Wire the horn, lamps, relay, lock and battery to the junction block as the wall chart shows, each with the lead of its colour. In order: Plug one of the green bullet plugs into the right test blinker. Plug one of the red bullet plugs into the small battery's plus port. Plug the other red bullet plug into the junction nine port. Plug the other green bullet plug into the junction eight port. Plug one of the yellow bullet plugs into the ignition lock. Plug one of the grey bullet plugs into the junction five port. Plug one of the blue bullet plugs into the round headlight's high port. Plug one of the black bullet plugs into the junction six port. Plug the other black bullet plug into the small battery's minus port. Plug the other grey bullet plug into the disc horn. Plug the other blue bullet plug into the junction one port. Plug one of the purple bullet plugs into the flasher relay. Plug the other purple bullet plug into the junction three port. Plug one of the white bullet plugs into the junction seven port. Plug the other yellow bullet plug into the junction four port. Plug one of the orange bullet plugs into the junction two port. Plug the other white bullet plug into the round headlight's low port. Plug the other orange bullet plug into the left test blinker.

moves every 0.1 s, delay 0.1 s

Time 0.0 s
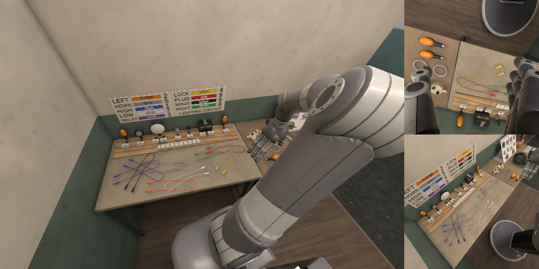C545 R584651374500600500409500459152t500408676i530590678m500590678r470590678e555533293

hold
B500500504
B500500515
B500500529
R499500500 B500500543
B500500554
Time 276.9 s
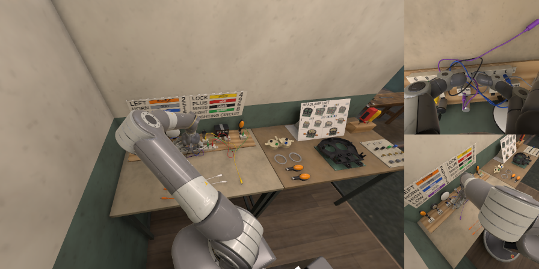C545 R478698408494599508400494500016t500479657i530625657m500518660r470625657e455574326

R463515463482523508500
R463516473478523514500
R466516485475521519500e523517541
R471514495473517522500e522534548
R475514499474513522500e527540550
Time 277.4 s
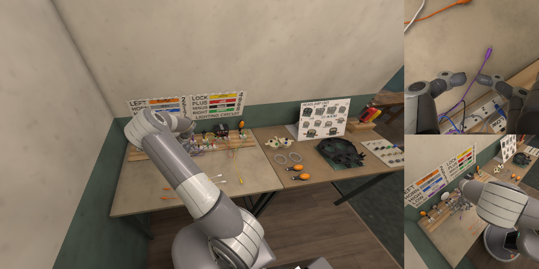C545 R457706391469592477413482545016t500479657i530625657m500518660r470625657e458577332

R480514501477509519500e535536548
R486512500481506515500e534530539
R491510500488504510500
R494508499493503505500
hold
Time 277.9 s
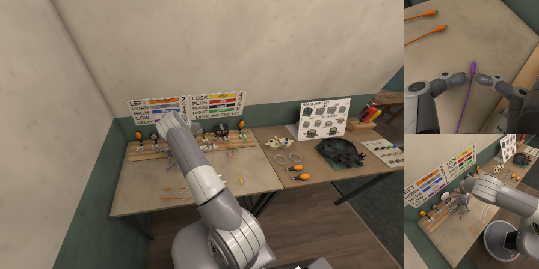C545 R448712391443569455425479562016t500479657i530625657m500518660r470625657e472594352

hold
hold
hold
R495505498500502500500
R489509495500504500500
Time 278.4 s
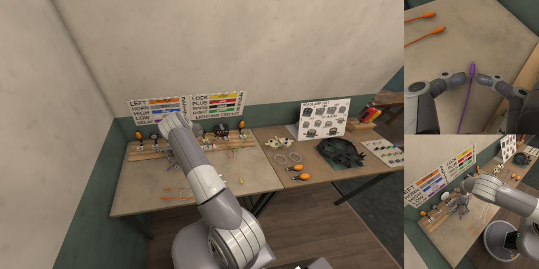C545 R448712391442568455426479564016t500479657i530625657m500518660r470625657e473596353

R487513494500505501500
R488514494501504500500
R494512496501502500500
R497508499
R499507500500501500500
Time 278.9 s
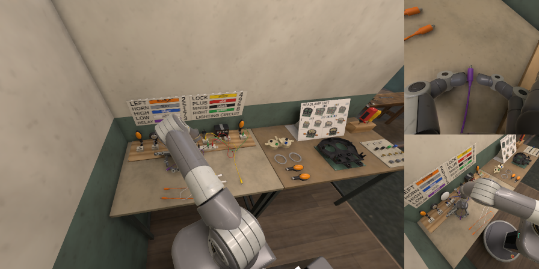C545 R442719388439568459430478568016t500479657i530625657m500518660r470625657e471598352

R500506500t500504501m500496500
Rt500504501m500495500
Rt500504501m500495500
Rt500504500m500495500
Rt500504500m500495500
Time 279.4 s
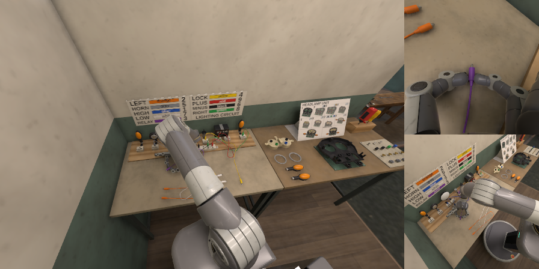C545 R442720388439568459431480569009t500482658i530625657m500514660r470625657e470599353

Rt500505500m500495500
Rt500505500m500495500
Rt500503498i500499501m500494497r500499501
R498503500t500508494i500495504m500485490r500494505
Rt500513490i500493506m500477482r500493506
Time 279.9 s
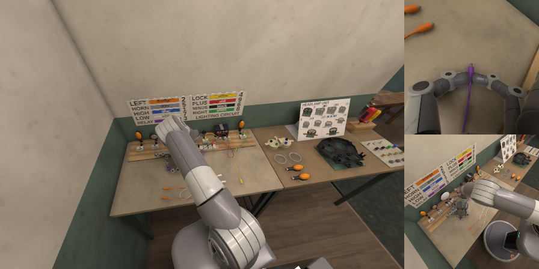C545 R442720388439568459431480569004t500484659i530625657m500511662r470624657e470599353

Rt500515490i500493506m500475482r500492506
R499500500t500517490i500492506m500474482r500492506
R499496500i500492506r500492506
R500490499i500492506r500492506
R500484499i500492505m500474481r500492505
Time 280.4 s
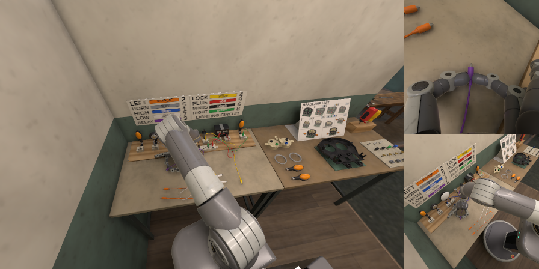C545 R442719388439568460431479569004t500484659i530613666m500511661r470615665e470598352

R500480500t500513492i500492505m500478485r500492505
R500481500t500510494i500492505m500483489r500492505
R500485500t500508495i500492505m500486491r500492505
R501491500r500492505
R500495500i500497501r500491504
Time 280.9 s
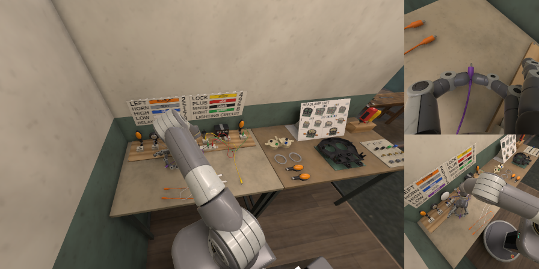C545 R442710388439568460431478569004t500484659i530601674m500511661r470603672e471591350

hold
R500500500
Ri500498501r500498501
Ri500496502
hold
hold
